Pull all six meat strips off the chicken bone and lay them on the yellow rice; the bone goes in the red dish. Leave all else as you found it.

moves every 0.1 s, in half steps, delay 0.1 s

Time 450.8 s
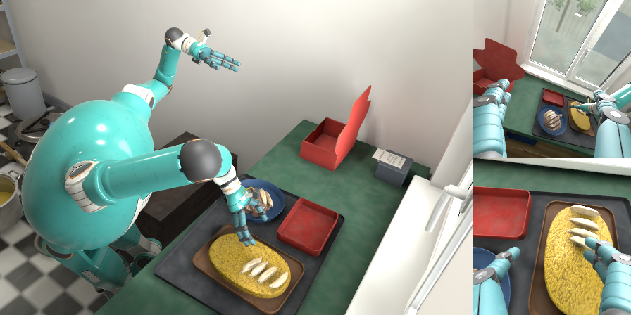C539 R527723445554578469459492409101t500440645i512558646m488558647e487629407 L498645559582517445453465419126t500575645i512426647m488426647e430700621

R512494586501464498500e508502541
R511496588501464498500e506498540
R512494586501464498500e504498535
R512494586501464498500e505504533
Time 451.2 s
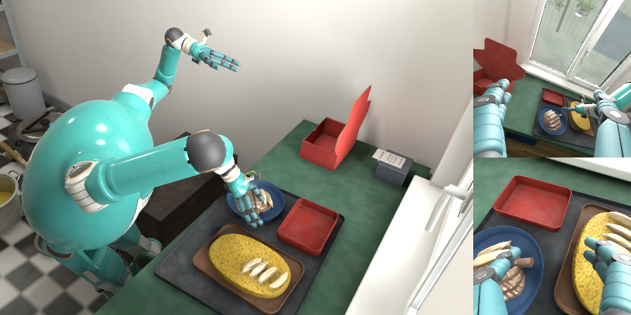C539 R530722467562578486488492401100t500441645i512558646m488558647e489630418 L498645559582517445453465419126t500575645i512426647m488426647e430700621

R511494584501464498500e505504528
R512494582503464499500e505506528
R513498580503466499500
R511504573501470498500
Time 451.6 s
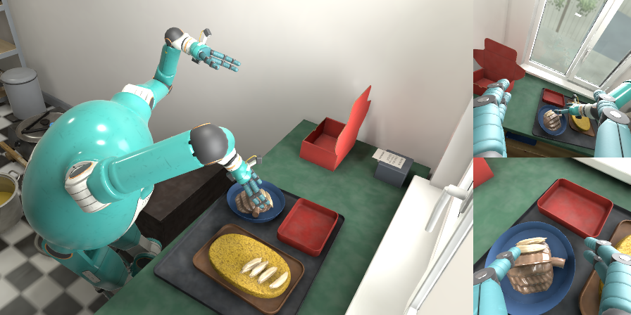C539 R532721484564577502511493401100t500441645i512558646m488558647e490630424 L498645559582517445453465419126t500575645i512426647m488426647e430700621

R509518548501480498500
R507532523501490498500
R506536507
R506530501
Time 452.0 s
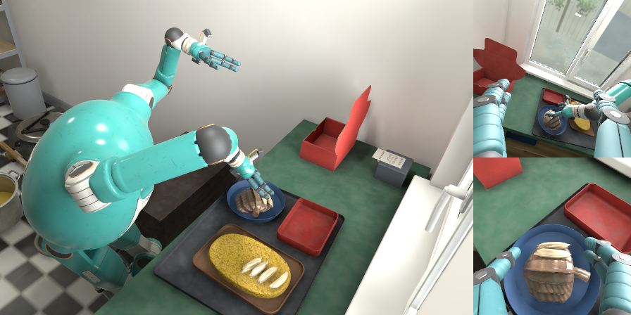C539 R535725495563577512527493404100t500441645i512558646m488558647e492635429 L498645559582517445453465419126t500575645i512426647m488426647e430700621

R503520499
hold
hold
hold
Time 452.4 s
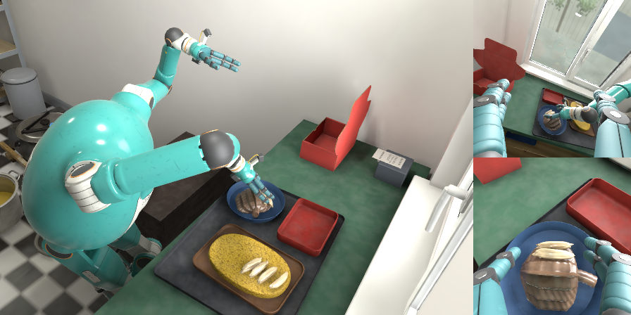C539 R535729495563576512527493404100t500441645i512558646m488558647e494639429 L498645559582517445453465419126t500575645i512426647m488426647e430700621

R503510497500496500500t500502500i500498500m500499500
R504522495500494500500t500504501i500496501m500497501e504510495
R505528493t500501500i500498500m500499500e506514496
R503528497500498500500t500503500i500497500m500497500e507518499
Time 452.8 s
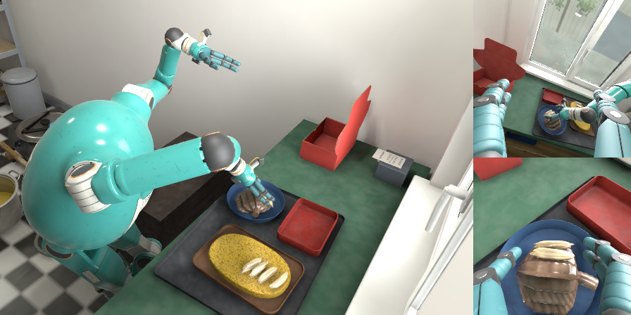C539 R536732494563576514530493405096t500443646i512556647m488557647e494640429 L498645559582517445453465419126t500575645i512426647m488426647e430700621

R503526499t500499500i500499500m500500499e506516501
R500524500t500502500i500498500m500498500
Rt500499500i500502500m500501500
hold
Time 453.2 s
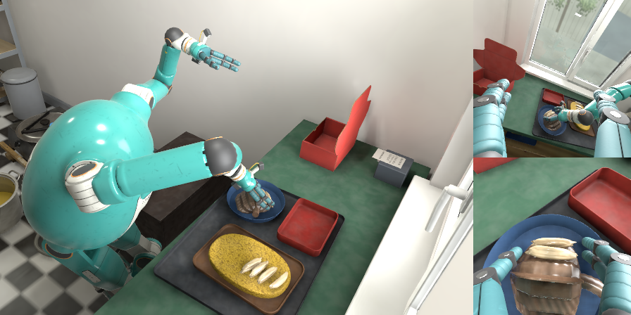C539 R536737494563576514530493405093t500444646i512554647m488555647e495644429 L498645559582517445453465419126t500575645i512426647m488426647e430700621

R500500500
Rt500508500i500491500m500492500
Rt500512500i500488500m500489500
Ri500488500m500489500
Rt500498500i500495500m500496500
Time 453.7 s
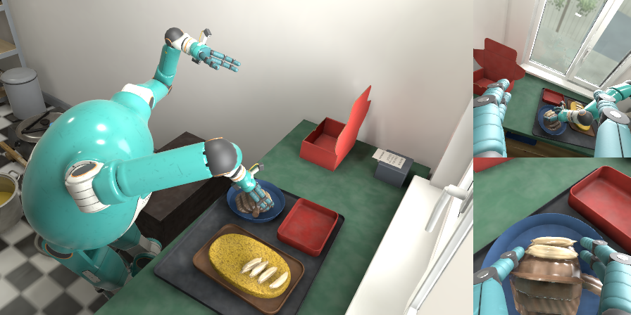C539 R536738494563576514530493405083t500449646i512549647m488550647e496644429 L498645559582517445453465419126t500575645i512426647m488426647e430700621

Rt500495500i500500499m500499500
Rt500499500i500499500m500498500
Rm500498500
Rt500505500i500496500m500495500
Ri500496500
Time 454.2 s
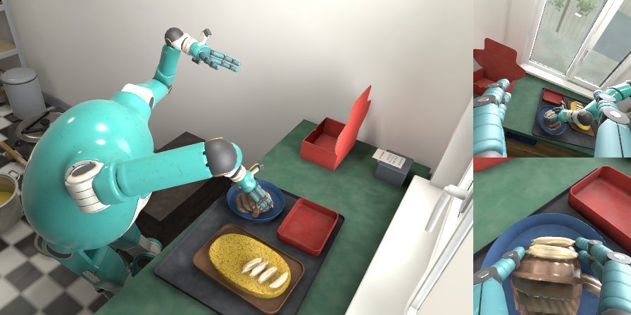C539 R536738494563576514530493405079t500449646i512541646m488548647e496644429 L498645559582517445453465419126t500575645i512426647m488426647e430700621

Rm500495500
Rt500504500i500498500m500494500
R500490500i500498500
R500472500
R501456498
R498448495
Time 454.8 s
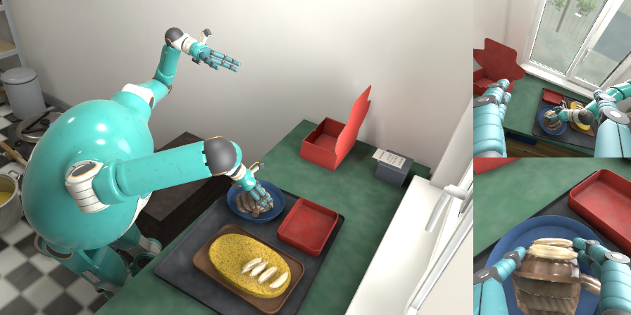C539 R536735494563576514530493405077t500449646i512539646m488548647e495643429 L498645559582517445453465419126t500575645i512426647m488426647e430700621

R494452480500508500500e482458486
R487462455499522502500e483462479
R482478437499530502500e486472476
R479492429500534500500e491482476
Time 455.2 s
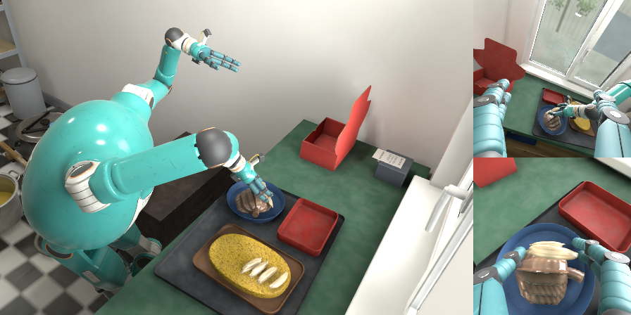C539 R534724487564577507520493402077t500449646i512539646m488548647e491633424 L498645559582517445453465419126t500575645i512426647m488426647e430700621

R479500425500536500500e495492478
R479504425499536502500e495492478
R479502423497536501500
R479502425497536501500
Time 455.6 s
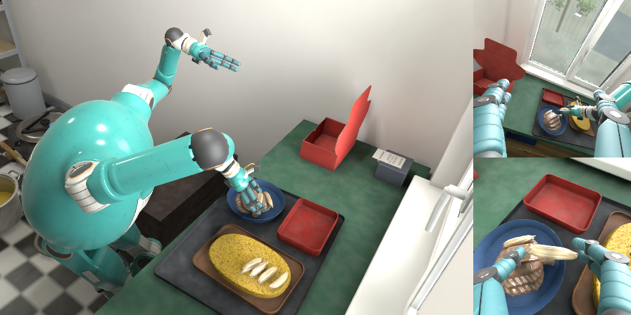C539 R530724472564577493497493400077t500449646i512539646m488548647e490631419 L498645559582517445453465419126t500575645i512426647m488426647e430700621

R479502425497536501500
R479502425497534501500e493494475
R479502423500534500500e491492472
R479502423500536500500
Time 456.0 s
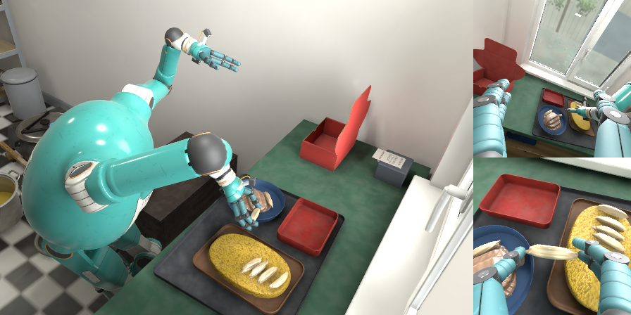C539 R524724453558577473468492406077t500449646i512539646m488548647e488630412 L498645559582517445453465419126t500575645i512426647m488426647e430700621

R480502426497536501500
R480502426497536501500
R480506426499534502500
R483514431499532502500e493506471
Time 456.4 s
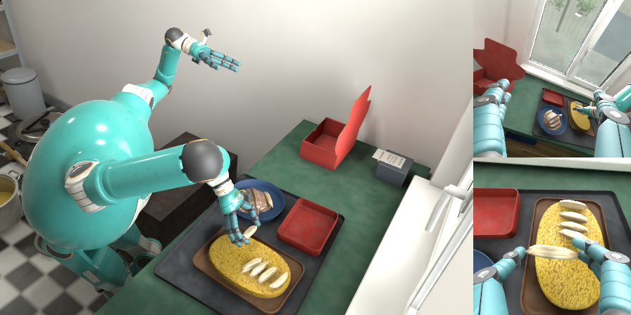C539 R520725436549577459444492418077t500449646i512539646m488548647e486631403 L498645559582517445453465419126t500575645i512426647m488426647e430700621

R486526448498524499500e502512486
R494538473498512499500e513524499
R498542490e517528510
R499542497500502500500
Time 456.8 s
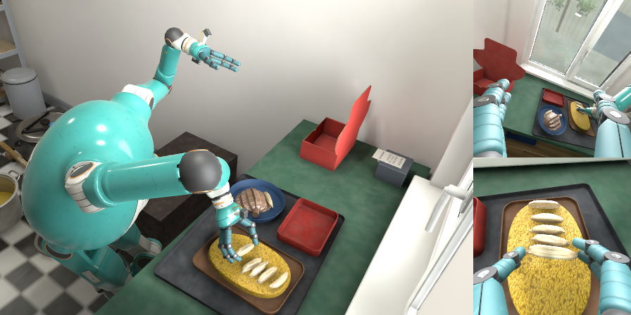C539 R517730427543576452433491427077t500449646i512539646m488548647e487633402 L498645559582517445453465419126t500575645i512426647m488426647e430700621

R499530502t500502500m500497500
Rt500501500m500500501
Rt500498500i500502500m500502500
R500502500t500496500i500503500m500502500
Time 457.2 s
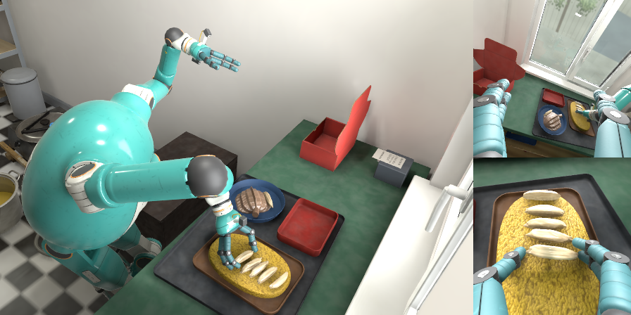C539 R517736426543576451432492427077t500450646i512539646m488549647e490638403 L498645559582517445453465419126t500575645i512426647m488426647e430700621

Rt500495500i500505500m500504500
Rt500490500i500512500m500508500
Rt500489499i500515500m500507500
Rt500488499i500512500m500503500
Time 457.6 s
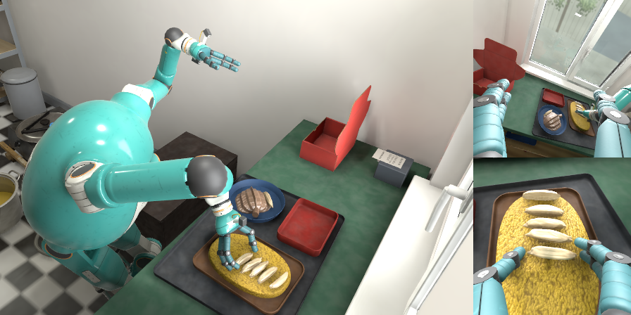C539 R517736426543576451432492427087t500447646i512547647m488555647e490638403 L498645559582517445453465419126t500575645i512426647m488426647e430700621

Rt500491499
Rt500493499
Rt500495499
hold
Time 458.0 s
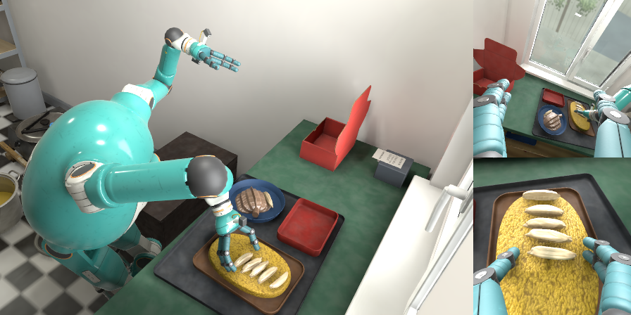C539 R517736426543576451432492427100t500439645i512556647m488557647e490638403 L498645559582517445453465419126t500575645i512426647m488426647e430700621

Rt500497499
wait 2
R502482501t500498500
R503462503499498502500t500499500
R506446520500492500500t500505501
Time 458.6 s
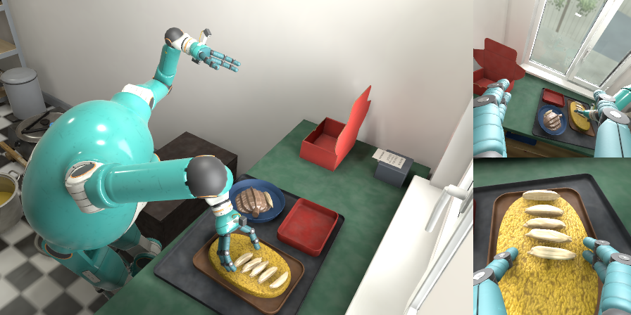C539 R517733426542576451432492427103t500436645i512556647m488557647e488635402 L498645559582517445453465419126t500575645i512426647m488426647e430700621

R509446539498484499500i500499500
R516462562498474499500t500507501i500497500m500498500e495474535
R521484575499468497500t500503500i500499500m500499500e506488546
R523494582499466497500t500504500i500498500m500498500e510498546
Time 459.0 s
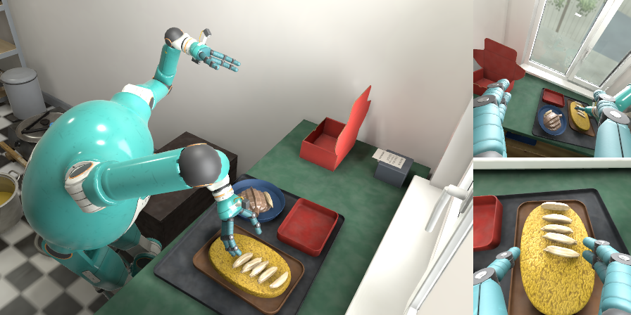C539 R520724437550576458444491418096t500442646i512554647m488556647e487630408 L498645559582517445453465419126t500575645i512426647m488426647e430700621

R523496582499466497500t500499500i500503500m500501500e511502544
R523496582500464496500e508502541
R522496580500464496500e505500537
R522496580499464497500i500501500
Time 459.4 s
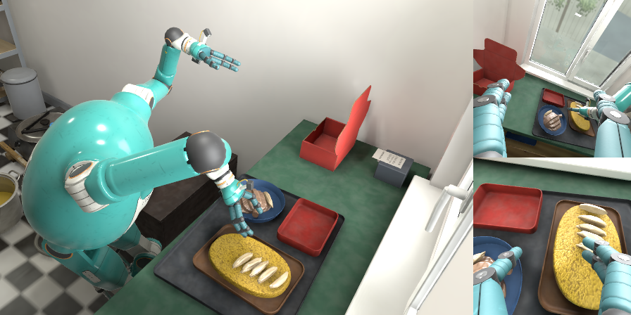C539 R525723453560574470464491407096t500443646i512556647m488556647e489630415 L498645559582517445453465419126t500575645i512426647m488426647e430700621

R525492581499466497500
R523496580499466497500
R523496582500464496500e503504532
R523496580500464496500e502502529
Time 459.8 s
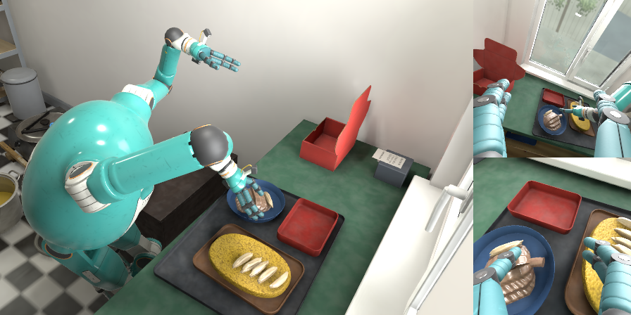C539 R531722474568573488492490401097t500442646i512557647m488556647e490631425 L498645559582517445453465419126t500575645i512426647m488426647e430700621

R524494579500466496500t500499500i500501500m500501500e503506528
R524498574501466498500e505512524
R521504566501470498500
R519516546501480498500
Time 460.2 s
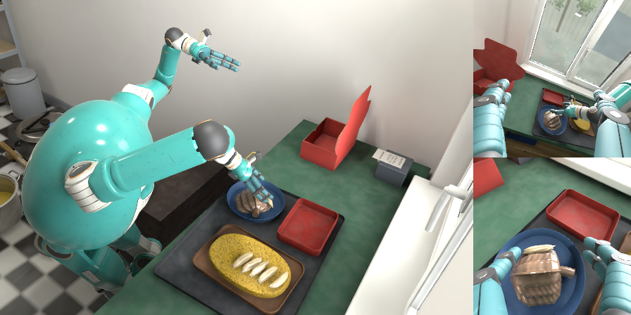C539 R536721491570571505518490402098t500441646i512557647m488557647e491633431 L498645559582517445453465419126t500575645i512426647m488426647e430700621

R513532521501490498500
R511536505
R509530500
R504516500
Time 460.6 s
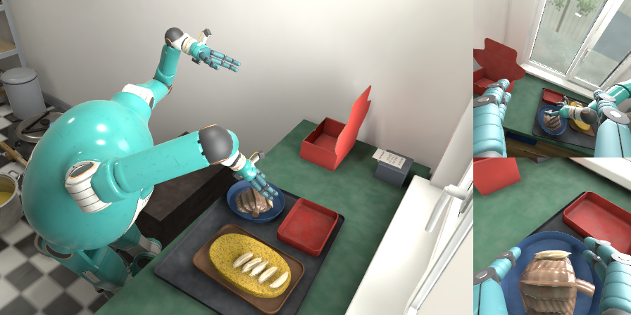C539 R539728495570571510524490404099t500441646i512557647m488557647e494639433 L498645559582517445453465419126t500575645i512426647m488426647e430700621

R500506500
hold
hold
hold
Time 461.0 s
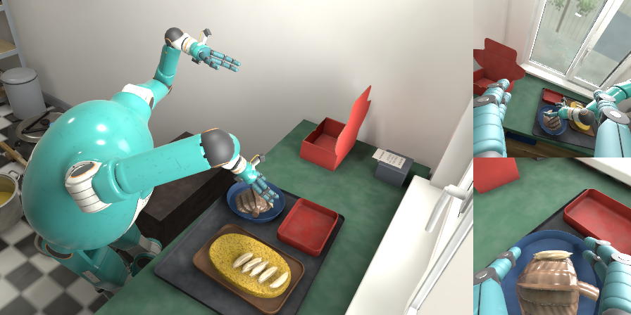C539 R539729495570570510524490404099t500441646i512557647m488557647e494640433 L498645559582517445453465419126t500575645i512426647m488426647e430700621

R506512496500494500500
R510526493500490500500t500501500
R512538492500488500500
R511542496500488500500e510526491
R505536498500492500500e507522499
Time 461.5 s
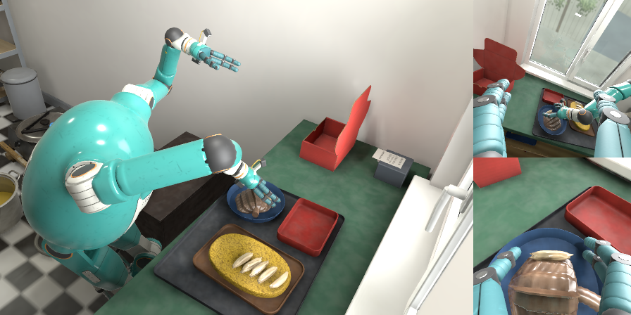C539 R541734494569571514530490405098t500442646i512557647m488557647e495644430 L498645559582517445453465419126t500575645i512426647m488426647e430700621

R501528498500496500500
R500516500
hold
hold
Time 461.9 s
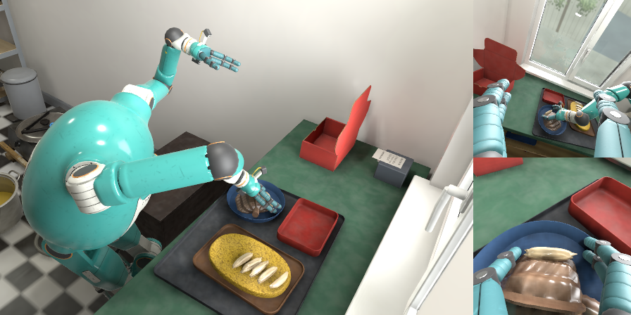C539 R542740494569571517534490407098t500442646i512557647m488557647e497648430 L498645559582517445453465419126t500575645i512426647m488426647e430700621

Rt500504500i500496500m500497500
Rt500512500i500488500m500489500
hold
Ri500489500m500489500
Rt500497500i500501500m500501500
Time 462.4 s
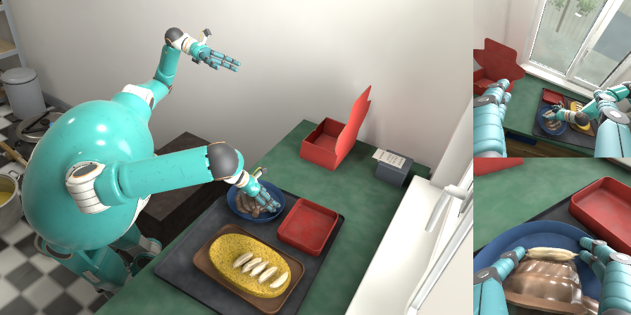C539 R542740494569571517534490407081t500450646i512547647m488550647e497648430 L498645559582517445453465419126t500575645i512426647m488426647e430700621

Rt500497500i500502500m500499500
Rt500501500i500501500m500497500
Rt500503500i500498500m500496500
Rt500504500i500497500m500496500
Rt500504500i500497500m500495500
hold
Ri500498500
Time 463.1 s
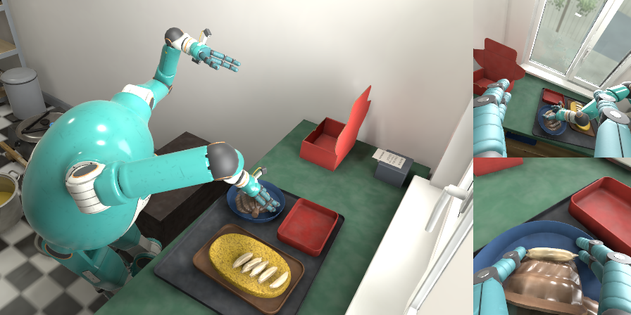C539 R542740494569571517534490407080t500450646i512544647m488549647e497648430 L498645559582517445453465419126t500575645i512426647m488426647e430700621

R500496500
R500492500
Rt500504500i500499500m500494500
hold
hold
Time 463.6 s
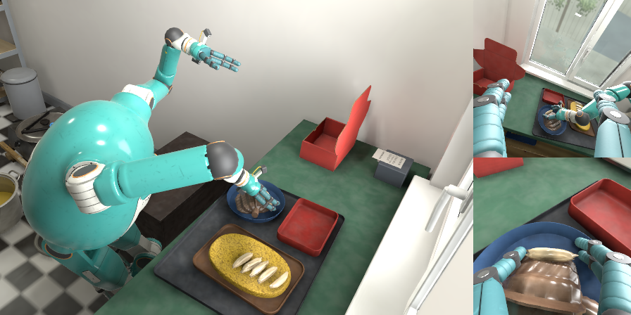C539 R542739494569571517534490407079t500450646i512543647m488549647e496647430 L498645559582517445453465419126t500575645i512426647m488426647e430700621

R500482500
R500464500
R500452500
R497450497500502500500e485458495
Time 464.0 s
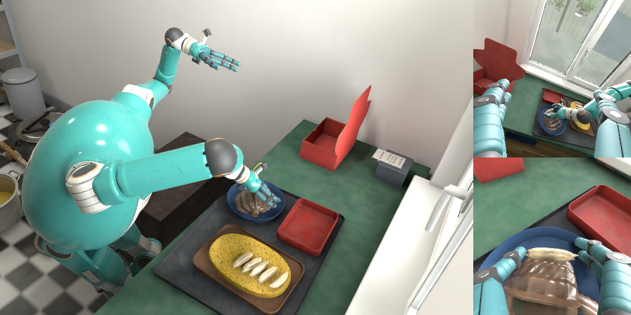C539 R542734494569571517534490406079t500450646i512543647m488549647e496645429 L498645559582517445453465419126t500575645i512426647m488426647e430700621

R491450481500510500500e483454490
R483456464499518502500e482458486
R476474450501526503500e486468483
R470492439501532503500
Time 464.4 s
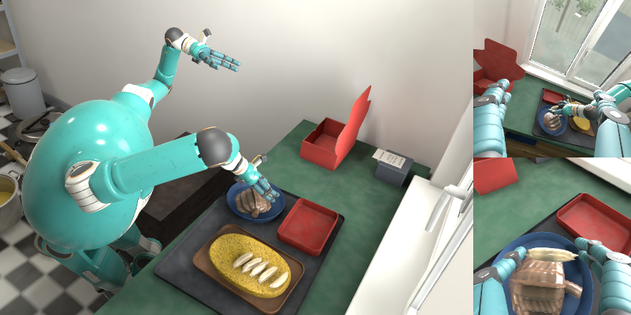C539 R539724489570571511525490404079t500450646i512543647m488549647e492635427 L498645559582517445453465419126t500575645i512426647m488426647e430700621

R469498436499534502500
R468502433499534502500
R468502433499534502500
R468502433499534502500e494490489
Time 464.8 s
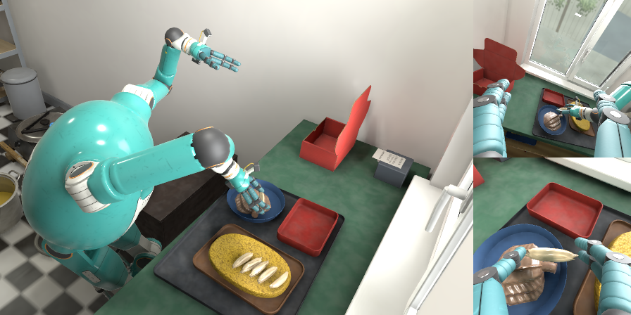C539 R532724474569572494500491400079t500450646i512543647m488549647e491633422 L498645559582517445453465419126t500575645i512426647m488426647e430700621

R467502435499536502500e495488487
R469502436499536502500e498496486
R470502434501534503500e496496481
R470502434501534503500e495494478
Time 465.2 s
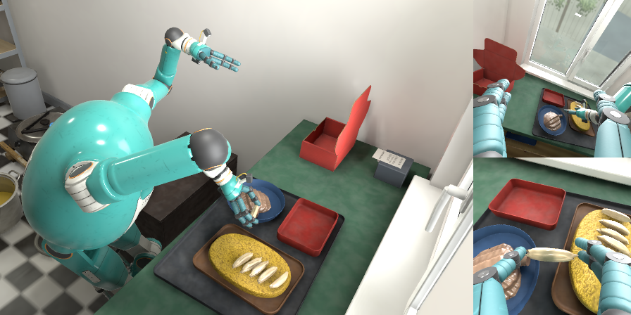C539 R524724457563573474471491405079t500450646i512543647m488549647e489631418 L498645559582517445453465419126t500575645i512426647m488426647e430700621

R470500434499534502500e495494478
R470500434499534502500
R470502434499534502500
R470504434499534502500
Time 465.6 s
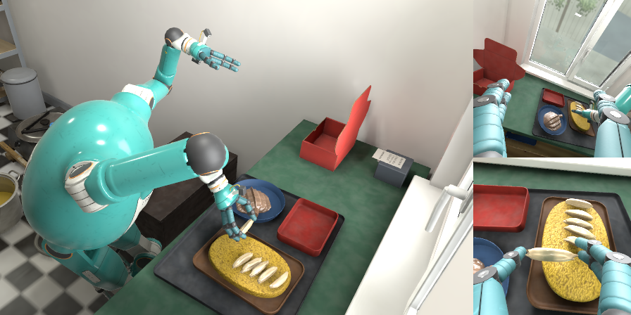C539 R517724442554574459448491415079t500450646i512543647m488549647e488630412 L498645559582517445453465419126t500575645i512426647m488426647e430700621

R470512439499532502500
R477522448501528503500
R486534468499518502500e511522496
R493542486e516524509
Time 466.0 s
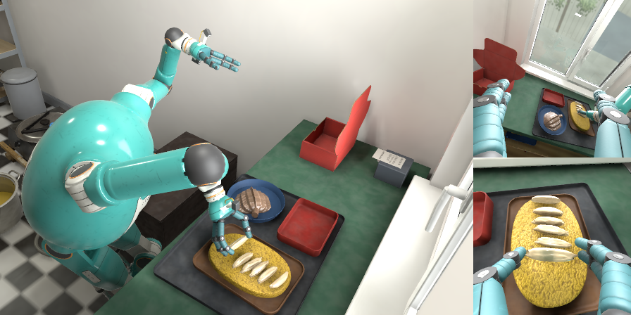C539 R512729431544574449432491427079t500450646i512543647m488549647e489634407 L498645559582517445453465419126t500575645i512426647m488426647e430700621

R498540499500502500500e517526512
R500534500t500503500m500496500e514524508
R500520500t500501500m500499500
R500506500t500499500i500501500m500501500
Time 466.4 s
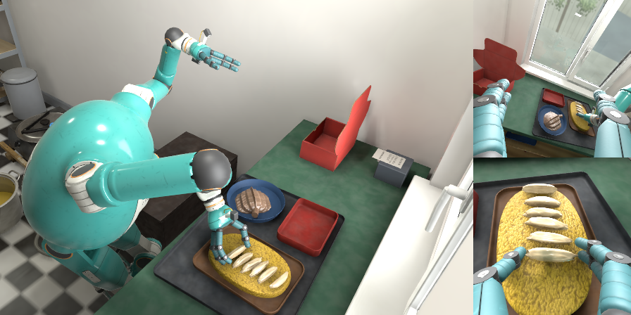C539 R511736430544574449431491428079t500450645i512543647m488549647e492638409 L498645559582517445453465419126t500575645i512426647m488426647e430700621

Rt500497500i500503500m500502500
Rt500496500i500504500m500503500
Rt500494500i500505500m500504500
Rt500489500i500512500m500507500
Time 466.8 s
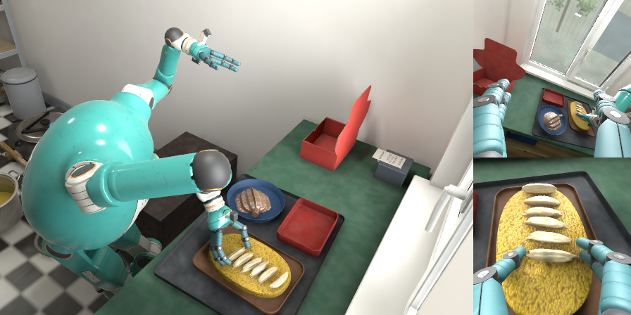C539 R511736430544574449431491428083t500449646i512546647m488552647e492638409 L498645559582517445453465419126t500575645i512426647m488426647e430700621

Rt500488500m500505500
Rt500488499
Rt500490499
R501504503499498502500t500492498
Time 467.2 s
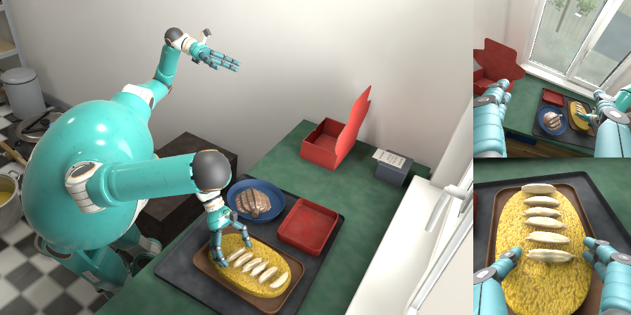C539 R511736430544574449431492428098t500442646i512556647m488557647e492638409 L498645559582517445453465419126t500575645i512426647m488426647e430700621

hold
Rt500494498
hold
hold
R501482503
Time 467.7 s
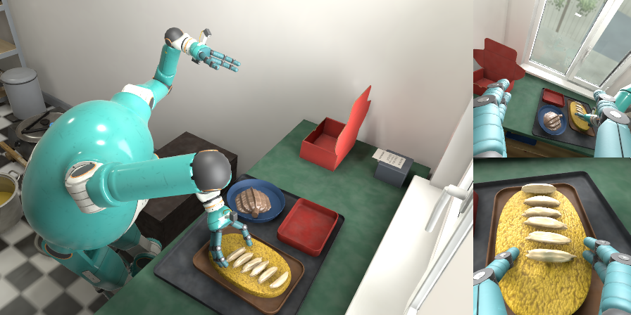C539 R511736430544574449431492428101t500439645i512557647m488557647e492638409 L498645559582517445453465419126t500575645i512426647m488426647e430700621

R502462505t500503501i500497500m500497500
R507444518504506502500t500507502i500498500
R512438538509512504500t500509502i500498500
R518450563515518506500t500506500i500495500m500495500e489470519
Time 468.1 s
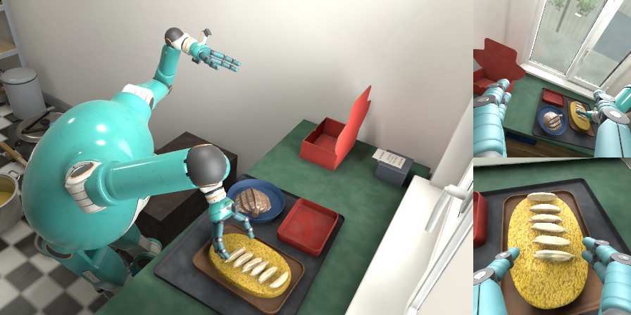C539 R512727433542576450429492430097t500441646i512555647m488555647e489634408 L498645559582517445453465419126t500575645i512426647m488426647e430700621

R523470580518524508500t500508500i500491500m500491500
R525480588521526507500t500509500i500489500m500489500
R525482586521526507500t500509500i500488500m500492500
R525480586521526507500t500507500i500490500m500495500
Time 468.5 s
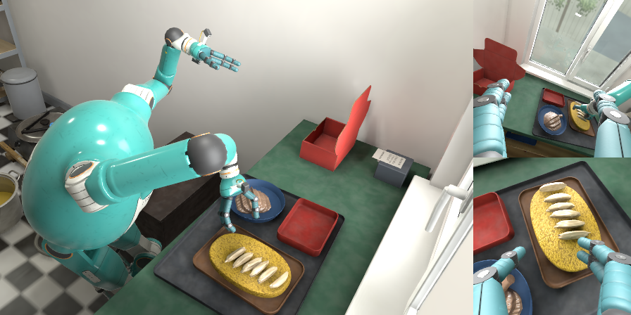C539 R518720453527585455417498444075t500452646i512544647m488544647e490632416 L498645559582517445453465419126t500575645i512426647m488426647e430700621

R525480588521526507500t500506500i500493500m500492500
R525480588521526507500t500506500i500495500m500488500
R525482586521526507500t500507500i500492500m500488500e507514549
R525482586521526507500t500511500i500488500m500488500
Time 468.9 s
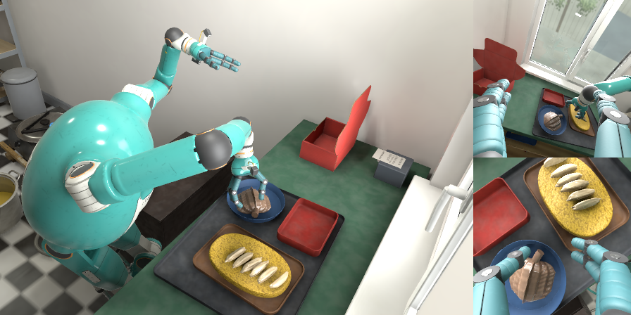C539 R523716472514593465407500463059t500459646i512536647m488534647e492635427 L498645559582517445453465419126t500575645i512426647m488426647e430700621

R525480586522524505500t500512500i500488500m500493500
R523486580520524504500t500512500i500489500m500495500
R519494572517520505500t500512500i500494500m500495500
R510512551512512503500t500506500i500496500m500495500
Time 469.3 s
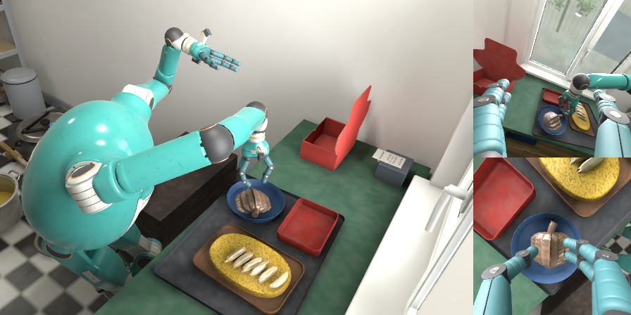C539 R527713489506597476402500478037t500471646i512524647m488527647e493639436 L498645559582517445453465419126t500575645i512426647m488426647e430700621

R504528530506506501500t500505500m500495500
R501532518t500503499i500496499m500497499
R500528511t500502500i500499500m500498500
R499516506
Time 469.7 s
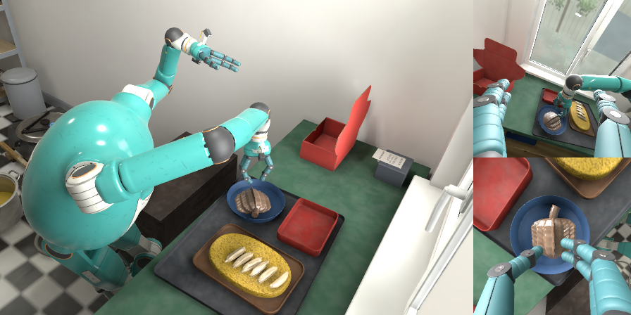C539 R528719496504598480402500482026t500478645i512520646m488522646e494645442 L498645559582517445453465419126t500575645i512426647m488426647e430700621

hold
R500500500
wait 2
R502504496504500502500
R501508494510500502500t500501500i500499500
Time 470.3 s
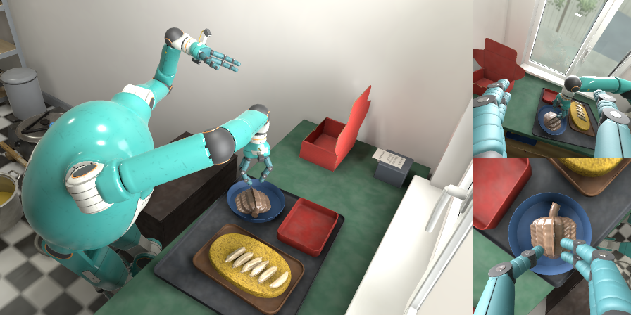C539 R528720496504598480402500482026t500478646i512521647m488521647e494645442 L498645559582517445453465419126t500575645i512426647m488426647e430700621

R501512487518500504500m500499500
R503516484524498504500m500499500
R504520482531498505500t500504498i500497499m500497499
R504524482531498505500t500501500i500498500m500498500
